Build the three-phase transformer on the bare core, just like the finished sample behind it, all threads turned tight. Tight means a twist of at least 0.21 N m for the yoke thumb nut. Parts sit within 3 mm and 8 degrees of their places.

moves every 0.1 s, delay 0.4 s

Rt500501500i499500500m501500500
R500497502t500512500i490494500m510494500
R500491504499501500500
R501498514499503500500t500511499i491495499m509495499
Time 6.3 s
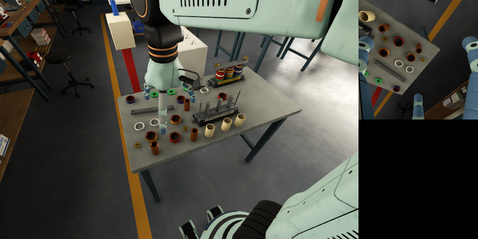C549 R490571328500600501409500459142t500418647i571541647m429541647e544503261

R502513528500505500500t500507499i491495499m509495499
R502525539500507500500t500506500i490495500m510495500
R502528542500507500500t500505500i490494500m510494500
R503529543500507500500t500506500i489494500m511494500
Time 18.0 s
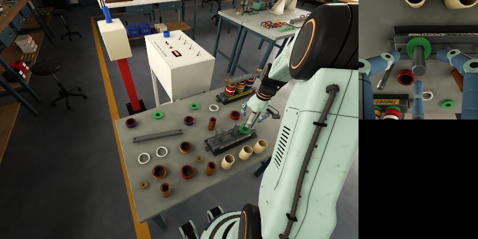C549 R585629369501600500401501510067t500459646i536521646m464520646e556518304

R500490501500500501500
hold
hold
hold
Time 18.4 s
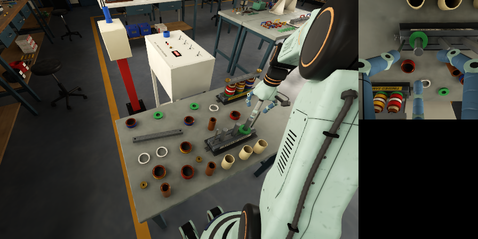C549 R585614369501600500401501510067t500459646i536521646m464520646e554514298

R500500500
R500497500
R500490501e500490500
R499483501e501481501
R499482502e501477502
R500491500e502484502
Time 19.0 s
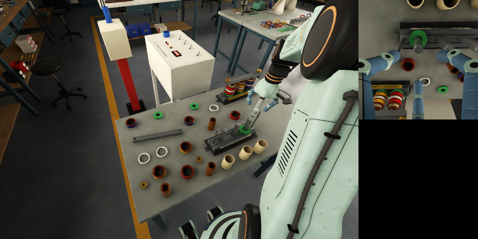C549 R585614369500600500401500510067t500459646i536521646m464520646e554514298

R501498498
hold
hold
hold
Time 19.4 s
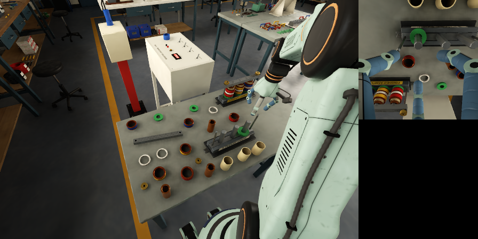C549 R585614370500600500401500510067t500459646i536521646m464520646e554513299

hold
R497494503t500498500i501501500m499501500
R493491507
R481500517
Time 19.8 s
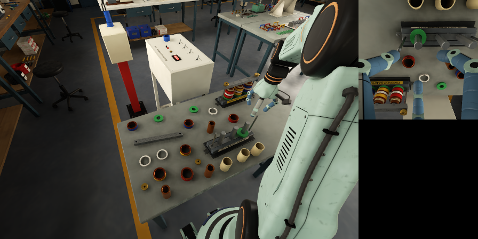C549 R585614370500600500401500510067t500459646i536521646m464520646e554514299

R469514526499500500500i501500500
R463520532
R460522534
R459522534
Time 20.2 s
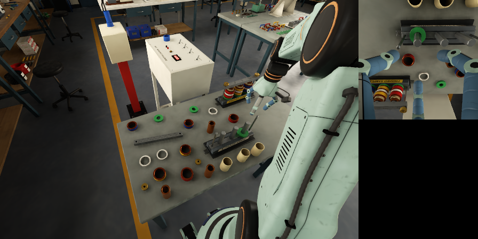C549 R582612372500600500401500511069t500457646i537521646m464521646e553514301

R460521533
R461521534
R461521534501499500500
R461522533
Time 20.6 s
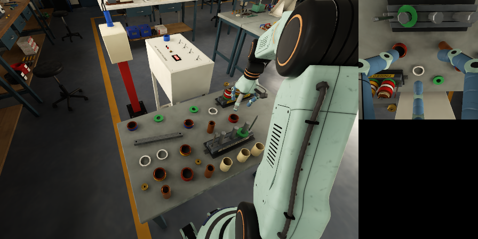C549 R566621386500600499401501510069t500457646i537521646m463521646e549522312

R460522534
R460522534
R461521533
R463520532
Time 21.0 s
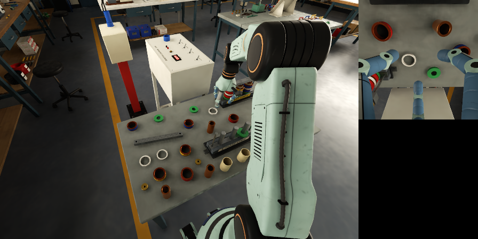C549 R549630400501600499400501510069t500457646i537521646m463521646e543533325

R466519530
R474515522
R484509514
R493504507
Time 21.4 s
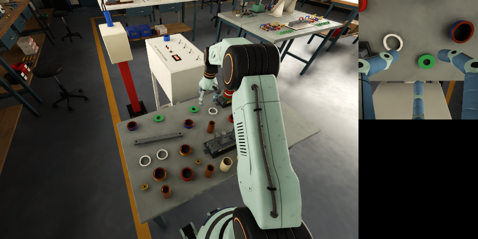C549 R532639415501600499400501510069t500457646i537521646m463521646e536550336

hold
R500500500
hold
R500501500
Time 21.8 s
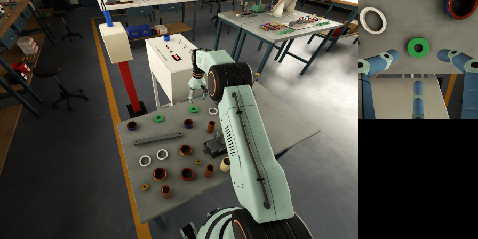C549 R523644423501600499400501510069t500457646i537521646m463521646e533560341

R501507500
R502516500
R501528501
R501536501
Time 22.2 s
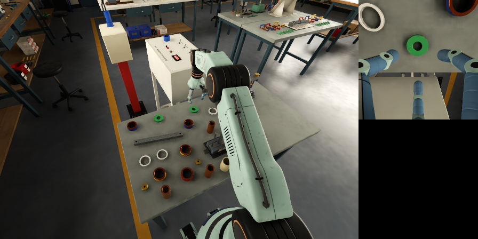C549 R522644424500600500400500510069t500457646i537521646m463521646e533561341

R500538500
R500535499
R500525499
R500516500
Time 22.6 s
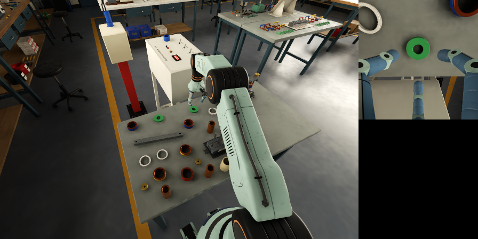C549 R522654424500600500400500510069t500457646i537521646m463521646e533566343

R500508500
R500503500
hold
Rm499500500
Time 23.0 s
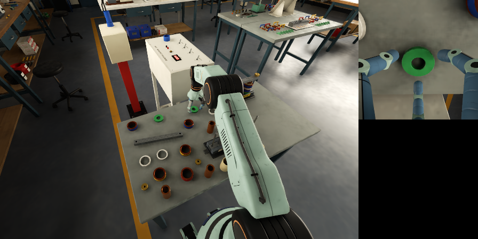C549 R522666424500600500400500510069t500457646i537521646m463521646e532572345

Rt500506500i495497500m505497500
Rt500512500i490494500m510494500
Rt500512500i490494500
Rt500504500i496498500m503498500
Rt500502499i495497499m504497499
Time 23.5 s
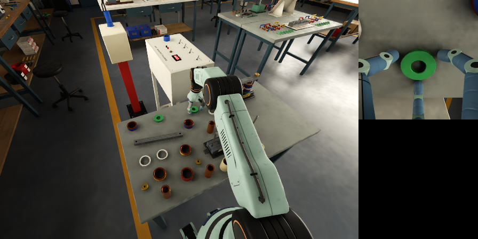C549 R522668424500600500400500510068t500458646i537521646m464521646e532573345

Rt500508497i489494496m511494496
R500499500t500513496i484490494m516491494
R500491500t500512496i485491494
R502482497
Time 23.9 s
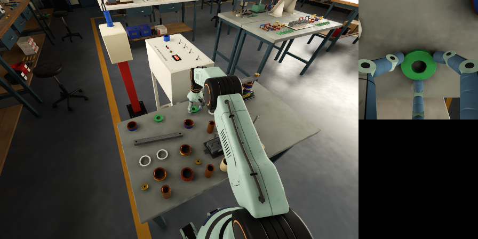C549 R522668424500600500400500510055t500465647i531518647m469518647e532573345

R511475486
R520471475
R526472465
R528476460
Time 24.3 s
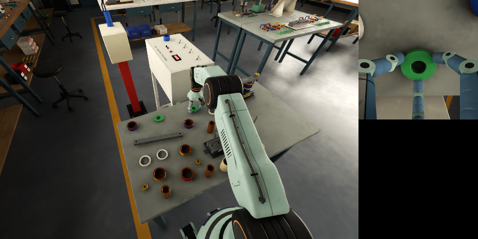C549 R523664424500600500400500510052t500467646i529517646m470517646e533570344

R530478459
R530478459
R531478459
R531478458499500500500
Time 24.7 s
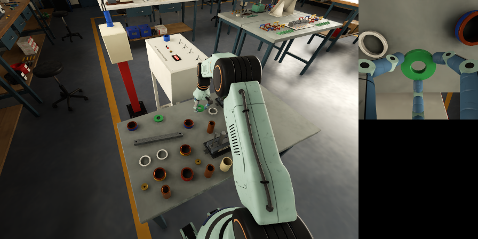C549 R533653410500600501400500510052t500467646i529517646m470517646e537547335

R531478458
R530478459
R531478459
R531478459
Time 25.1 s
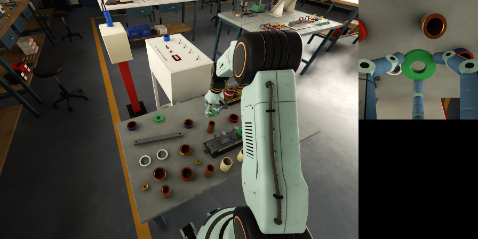C549 R546644391500600501400500510052t500467646i529517646m470517646e543530322

R529480461
R526483465
R518496477
R510507488
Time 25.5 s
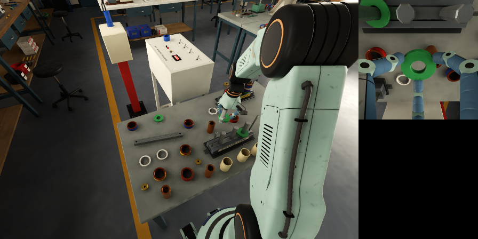C549 R558636375500600501400500510052t500467646i529517646m470517646e546521311

R503508496
R500503500
hold
hold
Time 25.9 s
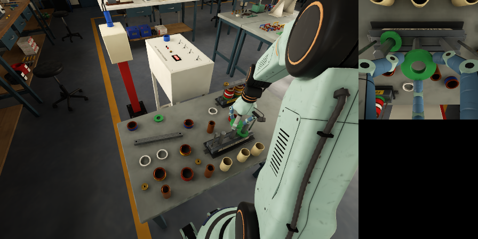C549 R568632362500600500400500509052t500467646i529517646m470517646e549514300

R501506500
R501513500
R501517501
R500520501
R500527500
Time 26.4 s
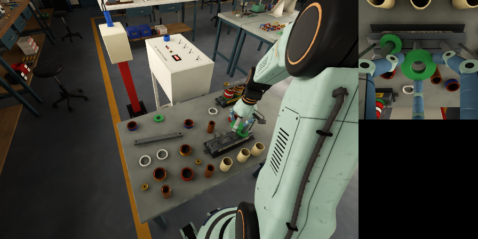C549 R568633362500600500400500509052t500467646i529517646m470517646e549514301

R500533500
R501535500
R501533499
R500524499
